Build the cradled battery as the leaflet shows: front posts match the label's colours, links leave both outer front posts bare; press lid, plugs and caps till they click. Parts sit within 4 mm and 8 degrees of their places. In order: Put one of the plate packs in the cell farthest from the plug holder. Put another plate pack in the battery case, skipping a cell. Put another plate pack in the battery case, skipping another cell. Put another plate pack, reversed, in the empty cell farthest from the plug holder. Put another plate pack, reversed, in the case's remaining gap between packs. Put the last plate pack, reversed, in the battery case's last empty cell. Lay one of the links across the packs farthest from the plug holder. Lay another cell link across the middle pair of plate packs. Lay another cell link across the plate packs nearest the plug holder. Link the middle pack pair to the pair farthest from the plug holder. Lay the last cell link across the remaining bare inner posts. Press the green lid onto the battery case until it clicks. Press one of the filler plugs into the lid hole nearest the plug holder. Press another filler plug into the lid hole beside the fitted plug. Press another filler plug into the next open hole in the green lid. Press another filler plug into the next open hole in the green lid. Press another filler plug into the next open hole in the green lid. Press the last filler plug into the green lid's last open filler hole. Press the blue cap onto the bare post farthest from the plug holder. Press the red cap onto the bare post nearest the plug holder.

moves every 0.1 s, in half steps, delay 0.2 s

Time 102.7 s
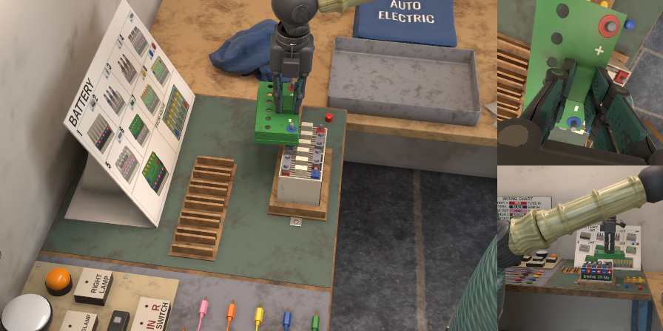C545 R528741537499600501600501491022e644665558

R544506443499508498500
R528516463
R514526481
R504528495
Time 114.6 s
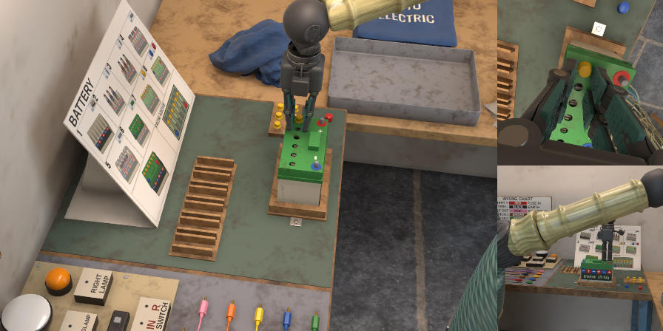C545 R532750536500600500599500484019e647668559

R498468504500500500513
R496468512
R488480534
R477498560e488508503
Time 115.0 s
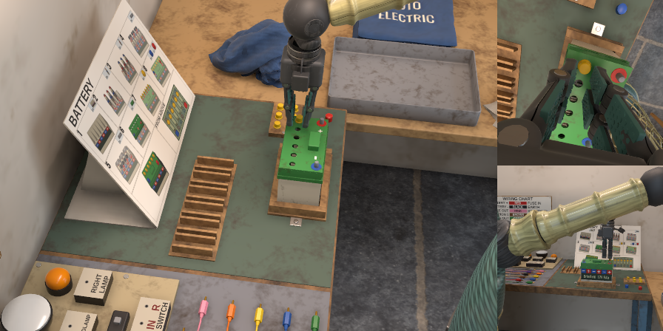C545 R532746536500600500599500484019e648667558

R472512571e483514506
R475518564e484512505
R483524547e486512504
R487536532
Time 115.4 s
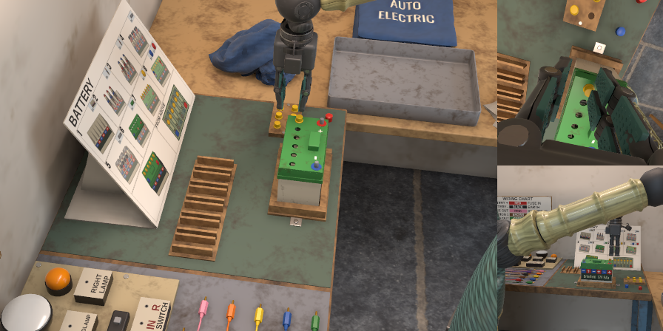C545 R528745547500600499599500484032e646668559

R486554530
R485572536
R487576535e480530510
R490568525e485530510
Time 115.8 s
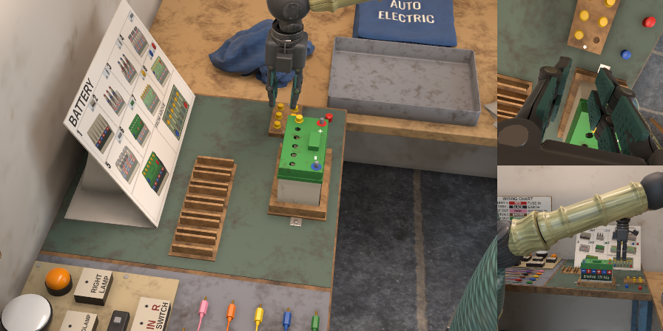C545 R525753556500600499599499484032e642671560

R494550513
R498534504
R500518500
R501508497
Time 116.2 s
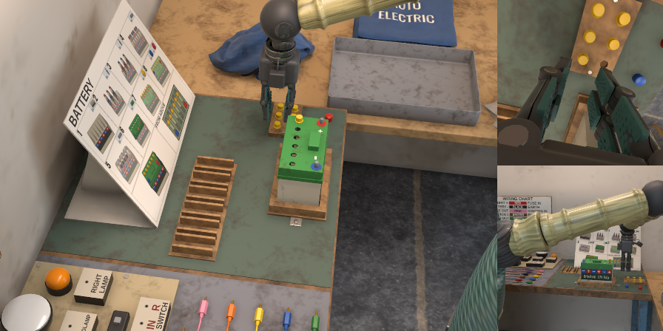C545 R523767562501600499599499484032e638676562

R501502497
hold
hold
R502508499501498502489
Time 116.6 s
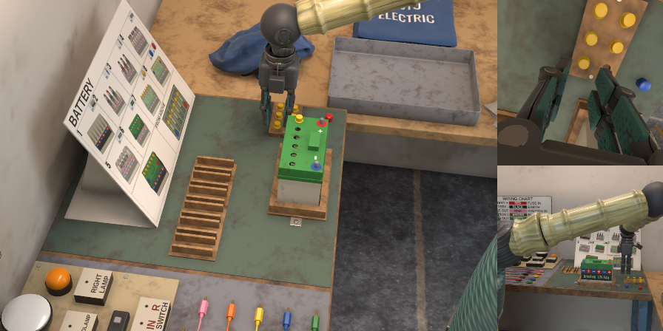C545 R523770562500600500599500484032e638677562

R502518499
R502528499500500500500
R499530498
R499524498
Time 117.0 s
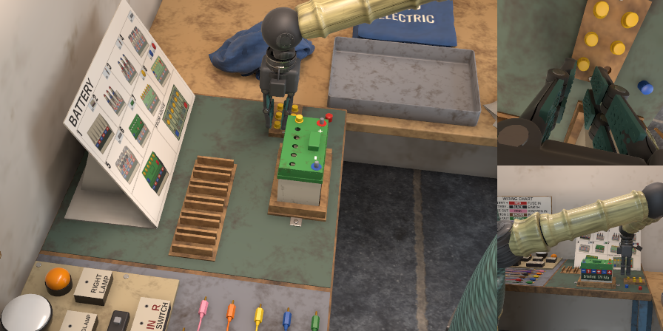C545 R523773562500600500599501484021e638677562

R499516498
hold
R500502500
R500500500500500500479
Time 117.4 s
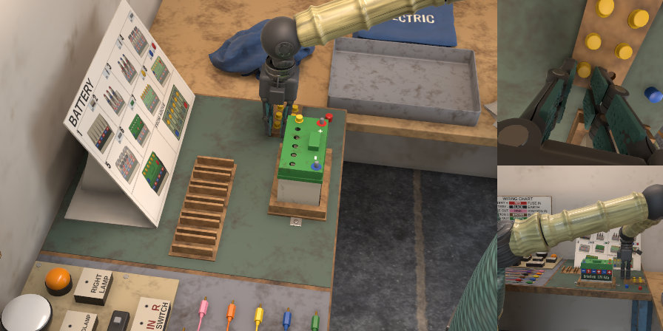C545 R523778562500600500599500484021e636679562

hold
hold
hold
R499496498e504508502
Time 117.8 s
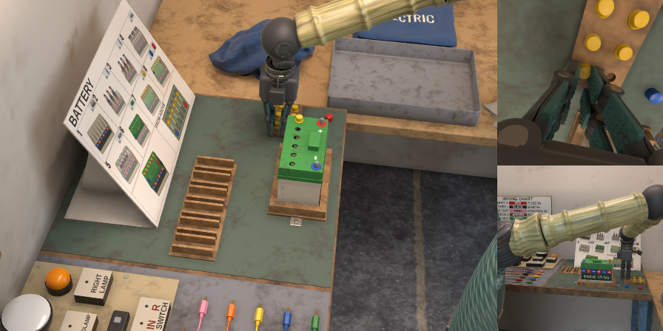C545 R523778562500600500599500484013e636679562

R499482498
R501464497
R504438488
R506418477
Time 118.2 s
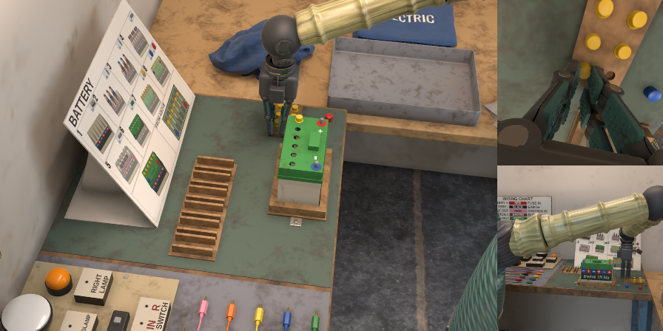C545 R523775562500600500599500484012e637680563

R509404466e522468490
R510404460e522470490
R509418463e518472491
R509434463e513474491
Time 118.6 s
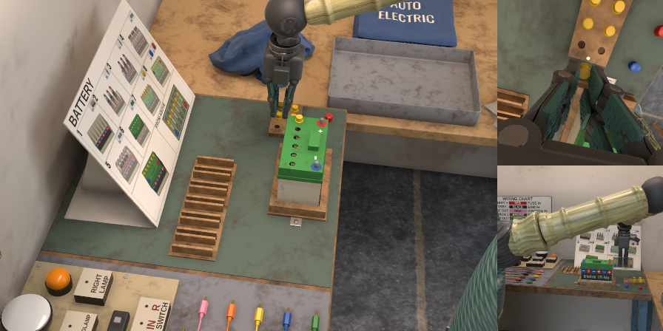C545 R525755556499600500599501484013e643672560

R513452446e512478492
R519464426e512480492
R523474414e510482493
R523482414e507484493
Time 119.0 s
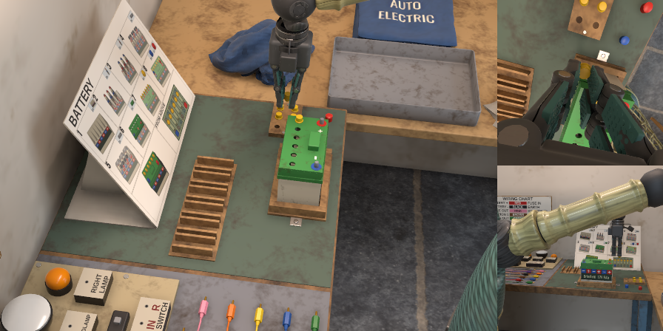C545 R527745547499600500599501484012e645668559

R517496434e502490496
R511512457e497498499
R503522479e494504502
R501524494e495510503
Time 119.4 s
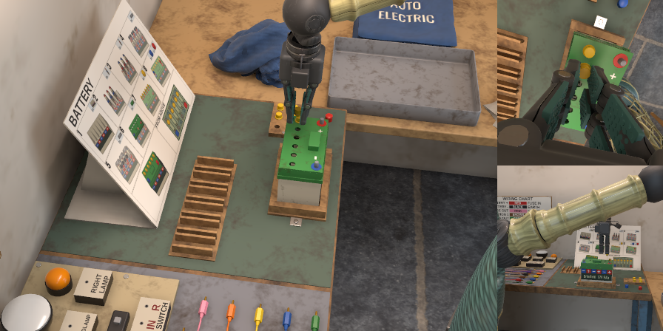C545 R531742531499600501599501484012e647664558

R502516499
hold
hold
hold
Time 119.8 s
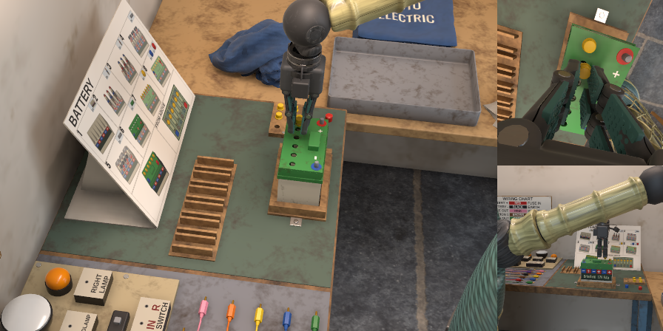C545 R531746529500600500599500484012e646666558

R496504498
R496510498
R497514499
R499516498
R501518497
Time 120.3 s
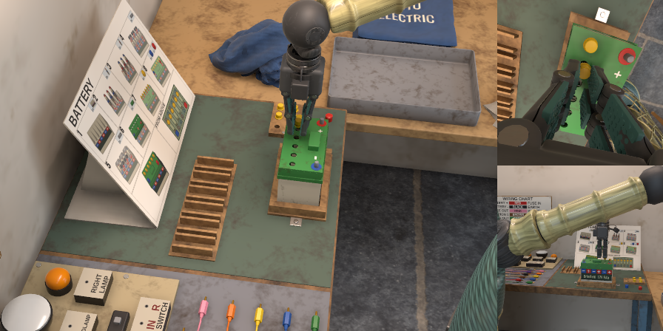C545 R531747529500600500599500484012e645666558

R500520500
R499522498
R499526498500500500500
R499526498
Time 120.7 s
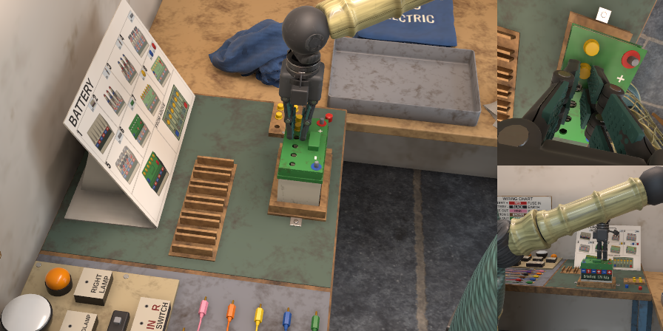C545 R531750529500600501599500484012e644666558

hold
R499516498
R499508498
R499502498
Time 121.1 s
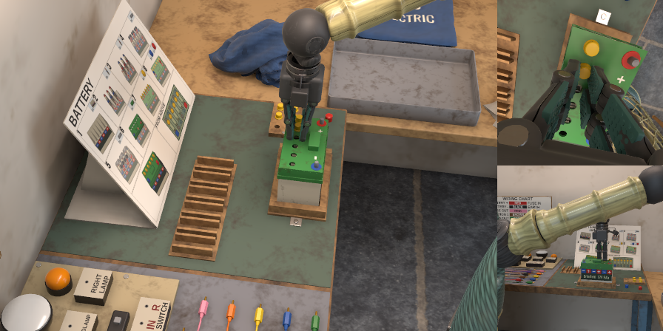C545 R531750529500600503599501484013e644666558

R499496498
R499494498
hold
hold
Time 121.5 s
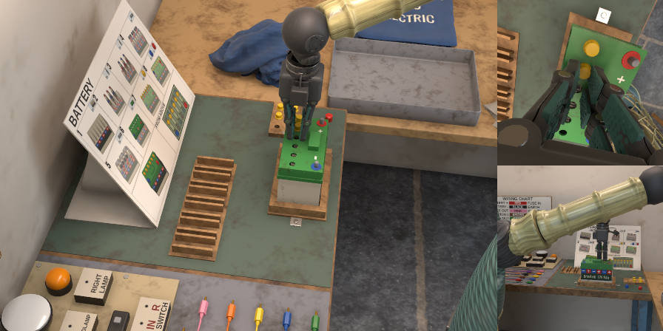C545 R531750529500600500599500484013e645666558

R499494498500500500510
R499494498500500500506
hold
hold
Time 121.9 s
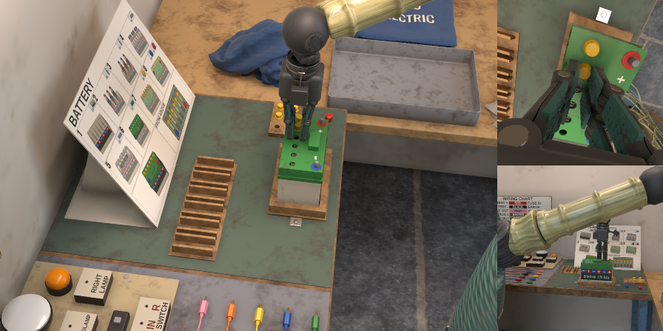C545 R531750529500600500599500484017e645666558

R499494498
R499480498e504500500
R499470503500500500513e506498498
R501468513e511496498
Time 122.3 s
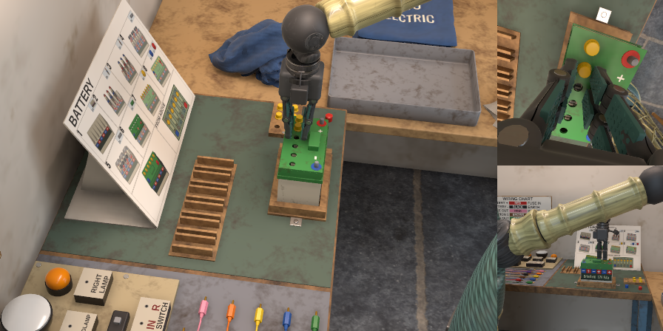C545 R531749529500600500599500484019e645665558

R501478535e514502500
R502496565e518514505
R501514585e517522508
R500530593e514528510
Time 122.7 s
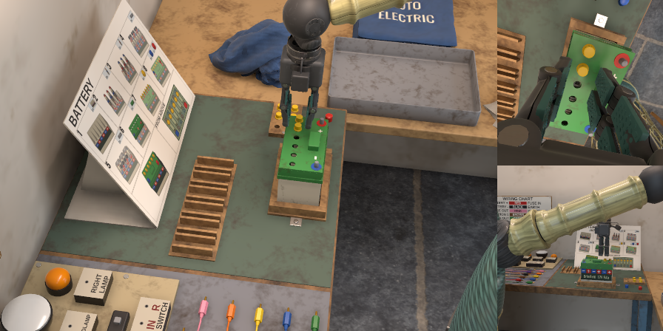C545 R531743535500600500599500484032e648666558

R501544590e509530511
R501556583e504528509
R502564573e499530510
R501566564e497530509
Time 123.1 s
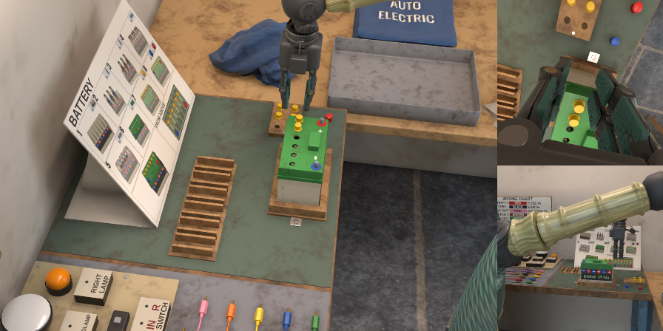C545 R532751555500600499599500484032e650673560

R500560552e495526508
R500550533
R500538514
R499528503
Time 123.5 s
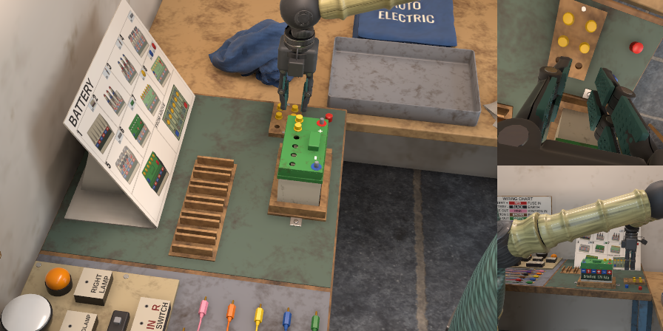C545 R532763567500600499599500484032e649677562

R499516498
R499508498
hold
hold
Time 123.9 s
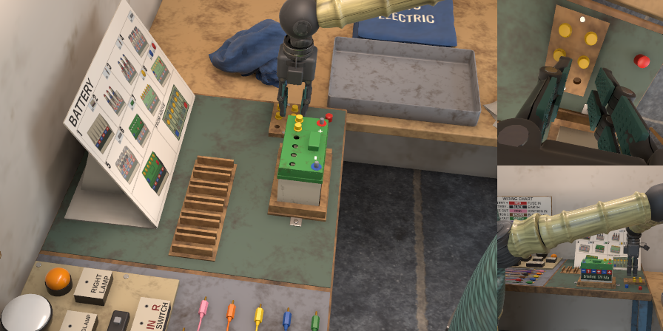C545 R532769569500600500599500484032e648679562

hold
R502508499500500500489
R502518499
R500526500
R499530498
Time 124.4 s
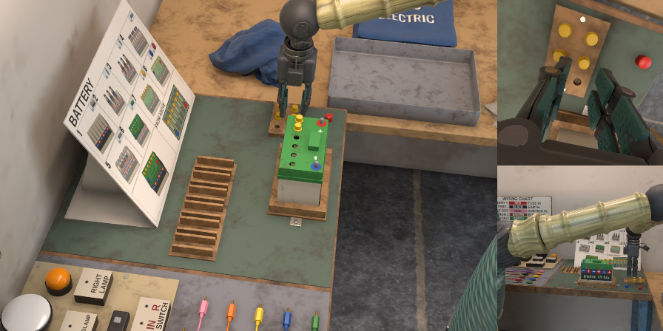C545 R532771569500600500599500484028e648679562

R499526498
R501516497e499510503
Re499510503
R500502500
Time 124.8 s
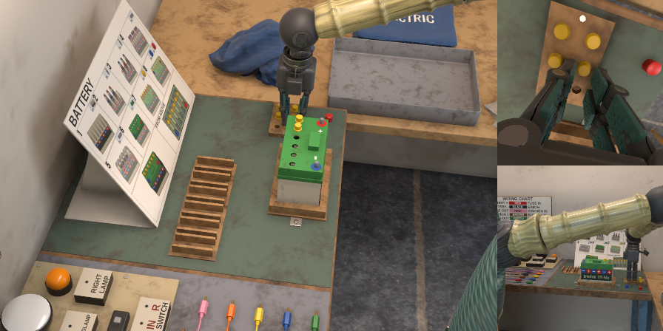C545 R532777569500600500599500484021e646681563

R500500500
R499498498500500500479
R499498498
hold
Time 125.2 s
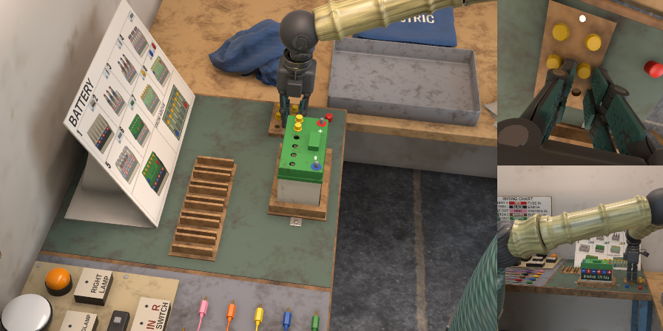C545 R533778569500600500599500484021e647682563

hold
R500498500
R500484500
R501468497
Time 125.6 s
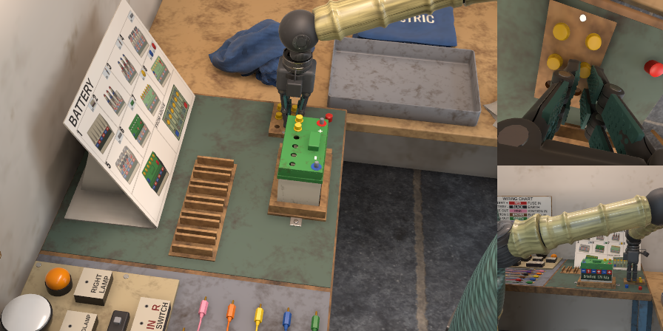C545 R532778569500600500599500484012e647682563

R500450488
R500438474
R498426456e512474492
R497420444e509474492
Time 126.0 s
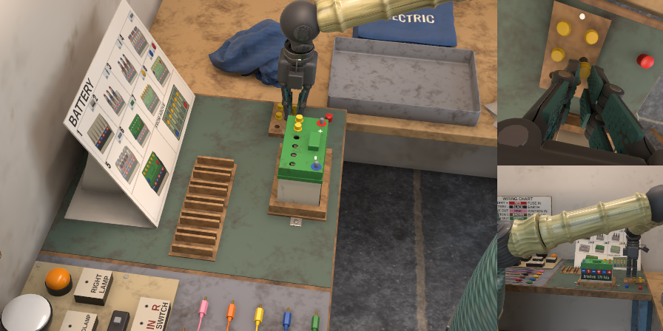C545 R532768567499600500599501484012e649678562

R497418437e502466489
R495420434e500466488
R496432431e496470491
R498446427e492472491
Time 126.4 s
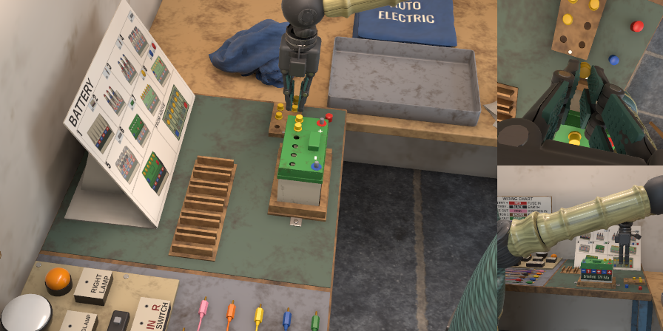C545 R532753556499600500599501484012e650673561

R496464417e486472490
R496478405e479474490
R494488406e476476492
R497494418500500500500e476480492
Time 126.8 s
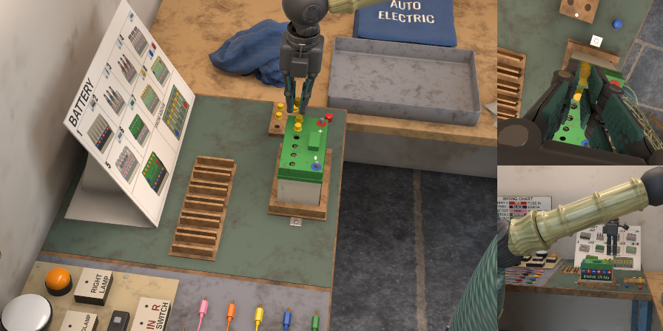C545 R531743539500600500599500484012e649667558

R498506442e481488496
R499516465e486500500
R497522485
R500522496
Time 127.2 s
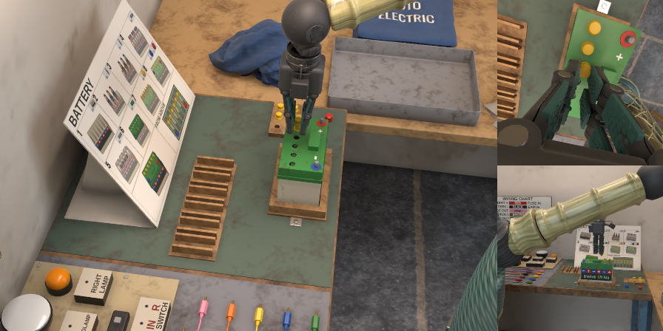C545 R530743523500600501599500484012e643662557

R500512500
hold
hold
R499506498
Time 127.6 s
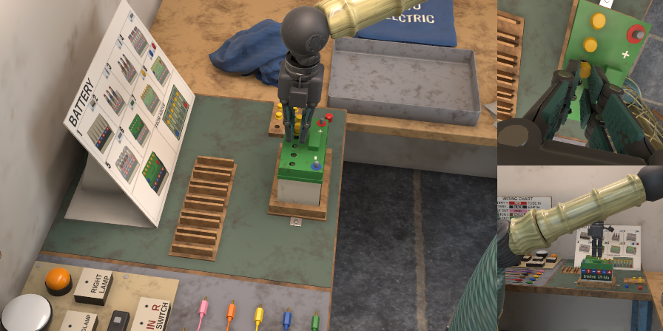C545 R530746523500600500599500484012e643663557

R499512498
R499516498
R501516497
R502518499
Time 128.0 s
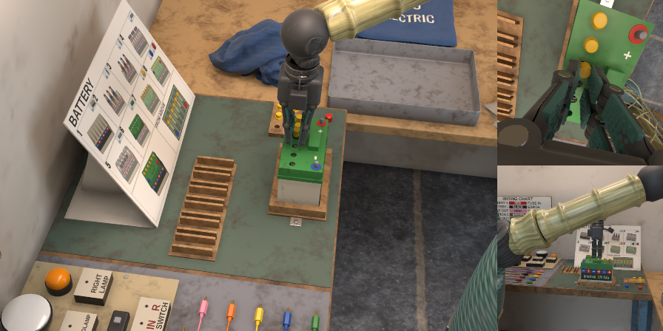C545 R530748523500600500599500484012e642664557

R499520498
R499522498
R499530498497500499500
hold
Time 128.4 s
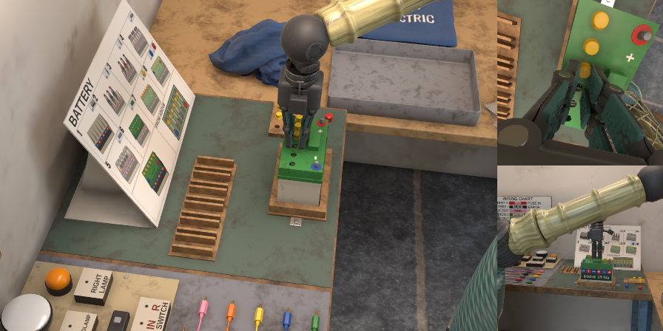C545 R530750523500600502599501484012e641664557

hold
R501518497
R501510497
R501502497
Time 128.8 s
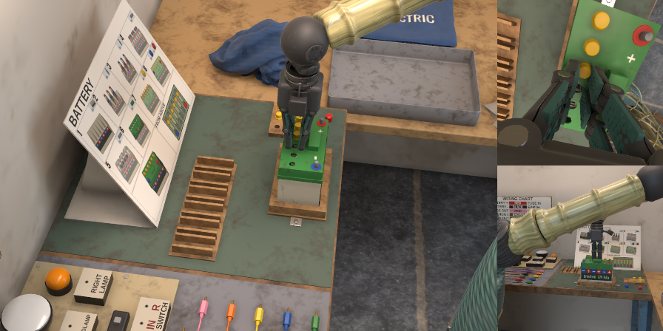C545 R530750523500600502599501484013e641664557

R501496497
hold
hold
R501496497500500500510
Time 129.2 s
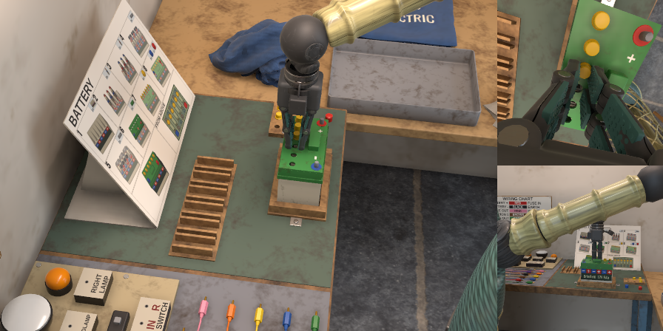C545 R530750523500600500599500484013e641664557

R501496497500500500506e499508503
Re499508503
hold
R498492501
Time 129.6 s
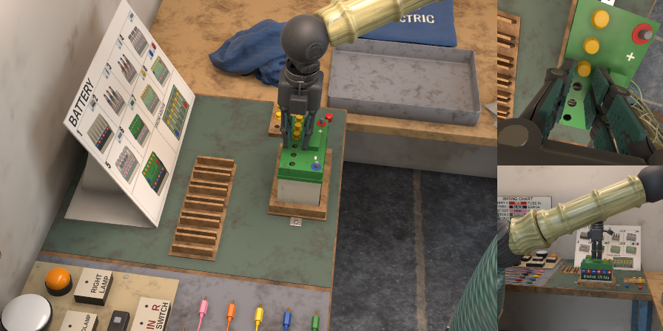C545 R530750522500600500599500484019e642664558

R499476498
R499466506500500500513
R497468521
R493480548
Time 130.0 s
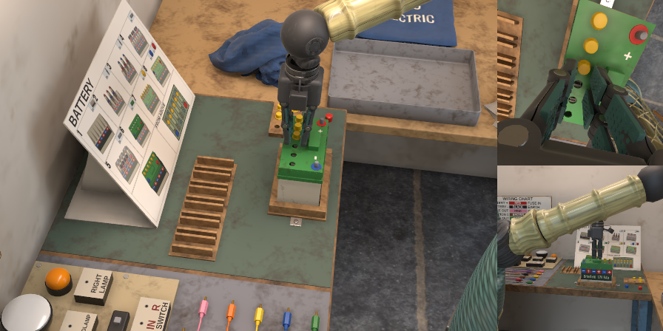C545 R530746523500600500599500484020e643663557

R487496580
R484510601e507526510
R485520605e502530511
R486534604e497526509
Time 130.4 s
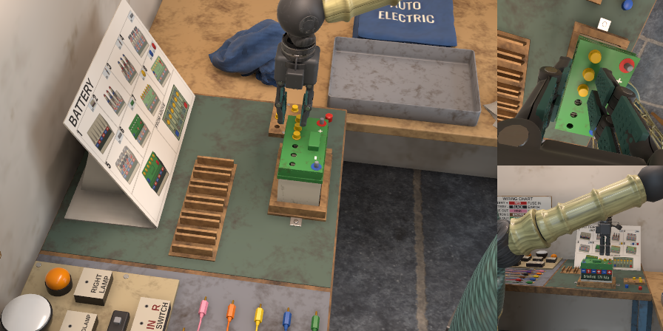C545 R528744536500600500599500484032e645664557

R485550595e490528511
R486562585e486532511
R488572577e483532511
R491570563e482530509
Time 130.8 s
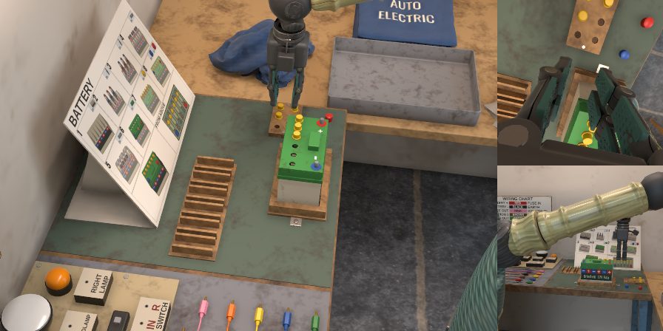C545 R526752558500600499599500484032e644670560

R494558542e485524507
R497544521
R499532506
R499522498
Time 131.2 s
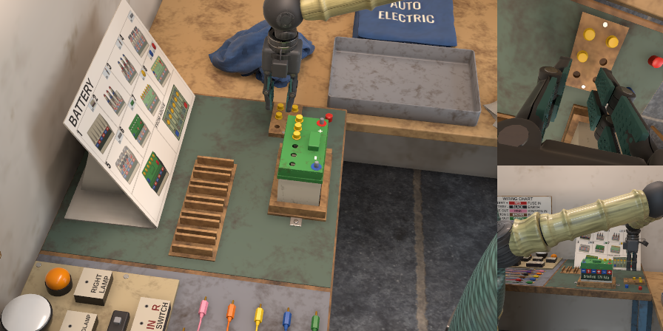C545 R524766570500600500599500484032e640677562

hold
R500502500500500500500
R500498500
hold
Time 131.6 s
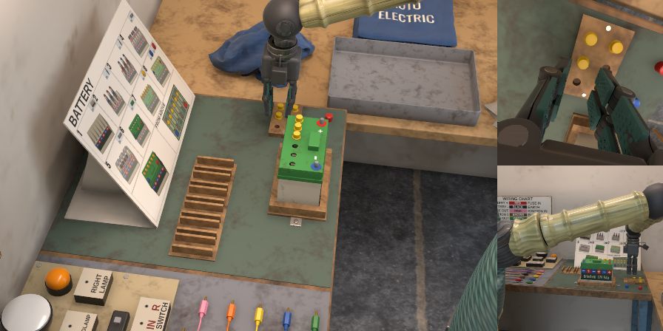C545 R524770570500600500599500484032e639678562

R499504498500500500489
R501512497
R501522497
R499528498
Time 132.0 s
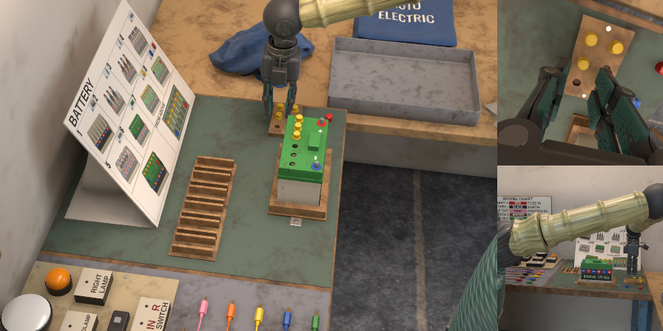C545 R524771570500600500599500484022e639678562

R499528498
R499522498
R501512497e499510503
Re501508502
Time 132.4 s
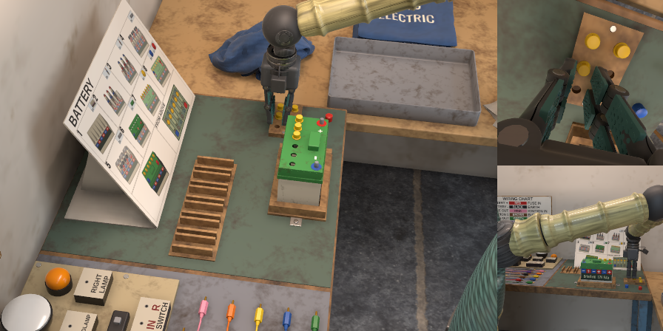C545 R524777570500600500599500484021e638680563

R500500500
R500498500500500500479
hold
hold
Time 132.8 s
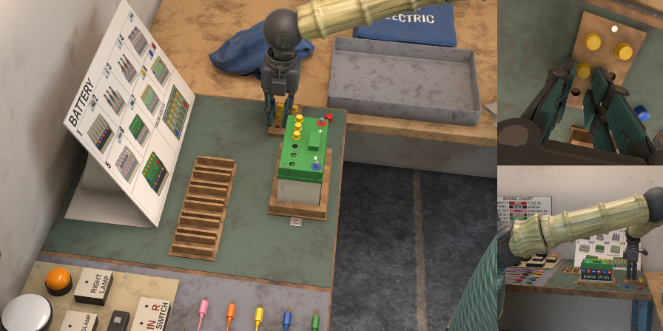C545 R524778570500600500599500484020e638681563

hold
R499496498
R499484498
R500466496
R502446484
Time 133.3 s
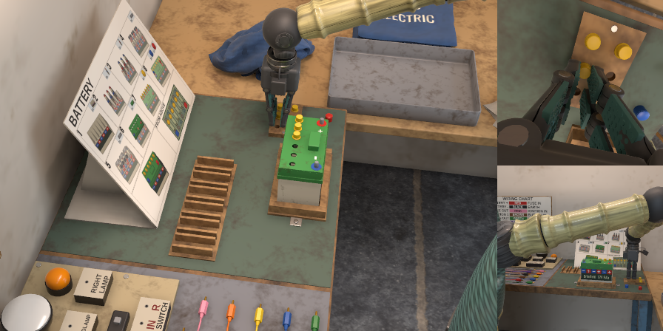C545 R524777570500600500599500484012e638681563

R503430472e516478495
R504420455e517474494
R506416439e515466490
R506414429e513462487
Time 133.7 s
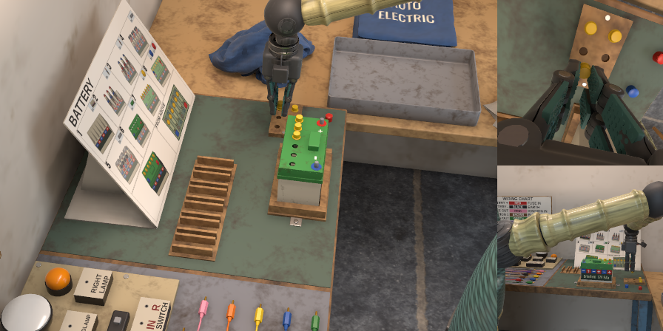C545 R525765566500600500599500484012e640677562

R506418425e511466488
R508436416
R508456409
R509474399
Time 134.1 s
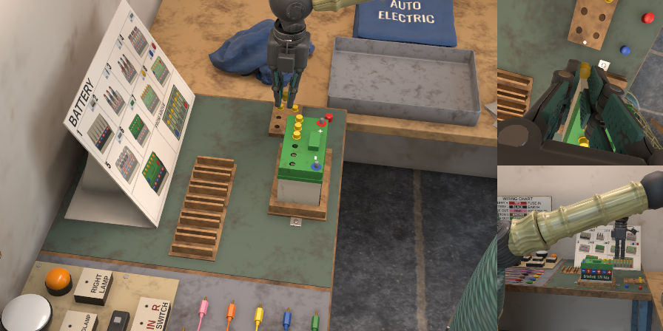C545 R526747551499600500599501484012e644670560

R510482394e489478490
R512490397e486482493
R511496407e483482492
R506506432e482488495
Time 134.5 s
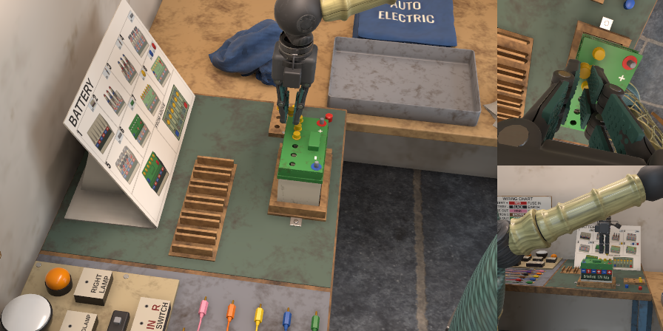C545 R528741527500600501599500484012e642662557

R503516457e483496496
R501522480e488504500
R500524493500500500500e493508504
R499514498
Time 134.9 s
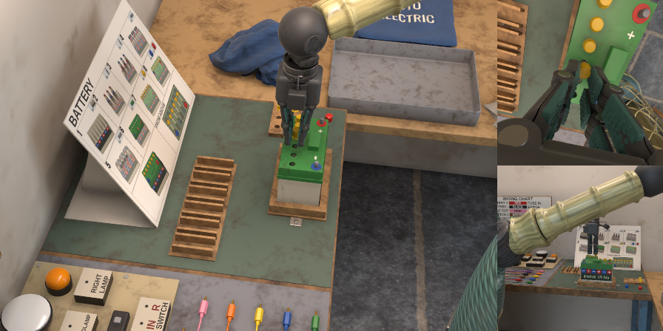C545 R529744516500600500599500484012e639661556

R499504498
hold
hold
R500506500
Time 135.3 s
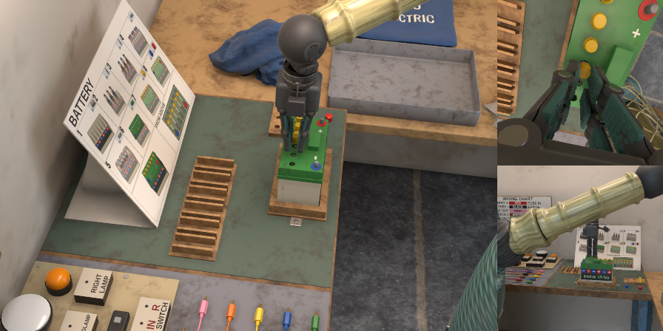C545 R529746516500600500599500484012e639661556

R500512500
R500514500
R502514499
R502518499
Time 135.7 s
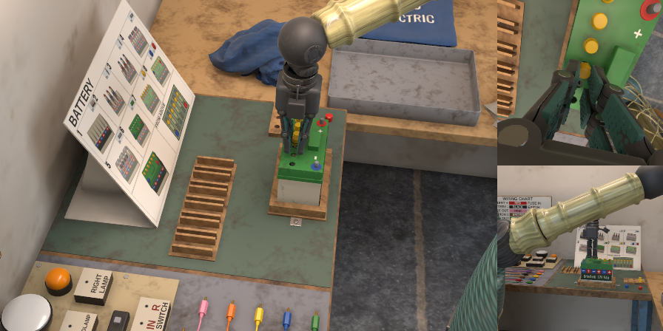C545 R529748516500600500599500484012e638662557

R502520499
R499520498
R500528500
hold
